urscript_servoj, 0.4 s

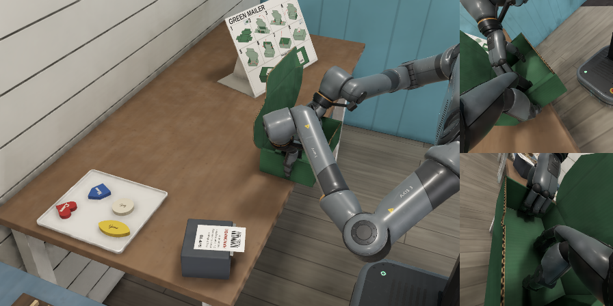R joints 29 48 -46 127 45 -67 18, 483 -40 798, 1 0 -100, 63 78 1, 68, tips 16 2 123, 27 87 125, 6 87 124, -16 89 121. L joints 29 47 -28 117 79 -88 -39, 482 128 811, 2 12 -99, 5 99 12, 4, tips 16 -44 122, 25 -64 123, 6 -65 122, -14 -65 120. Torso joints 544. Base. Camera 220 1181 1682, 31 -74 -60, -92 -39 1
servoj([0.5123, 0.8343, -0.7994, 2.2225, 0.7784, -1.1662, 0.3125]) # right
rq_move(75) # right
set_thumb([0.016, 0.002, 0.123]) # right
set_index([0.027, 0.087, 0.125]) # right
set_middle([0.006, 0.087, 0.124]) # right
set_ring([-0.016, 0.089, 0.121]) # right
servoj([0.5142, 0.8135, -0.4836, 2.0471, 1.3850, -1.5362, -0.6815]) # left
rq_move(245) # left
set_thumb([0.016, -0.044, 0.122]) # left
set_index([0.025, -0.064, 0.123]) # left
set_middle([0.006, -0.065, 0.122]) # left
set_ring([-0.014, -0.065, 0.120]) # left
set_torso([0.544])
set_base([0.000, 0.000, 0.0000])

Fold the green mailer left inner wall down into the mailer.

servoj([0.5011, 0.8312, -0.8104, 2.2033, 0.7785, -1.1490, 0.2995]) # right
rq_move(80) # right
set_thumb([0.017, 0.005, 0.124]) # right
set_index([0.027, 0.088, 0.125]) # right
set_middle([0.006, 0.088, 0.125]) # right
servoj([0.5775, 0.8001, -0.5753, 2.0373, 1.3073, -1.5841, -0.6163]) # left
rq_move(255) # left
set_thumb([0.023, -0.075, 0.103]) # left
set_index([0.024, -0.050, 0.118]) # left
set_middle([0.006, -0.062, 0.121]) # left
set_ring([-0.014, -0.063, 0.119]) # left
set_torso([0.542])
set_base([0.000, 0.000, 0.0001])
